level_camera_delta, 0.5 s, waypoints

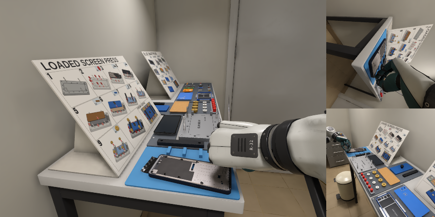R 127 214 307, 27 59 76, -94 0 33, 0, tips 14 41 124, 24 52 125, 5 53 125, -10 43 56, -22 42 51. Base. Camera 240, -2 31 95, 100 6 0

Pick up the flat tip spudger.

R503502498500499500500t504514495i497492497m500492496r500499500l500500500 B500500500
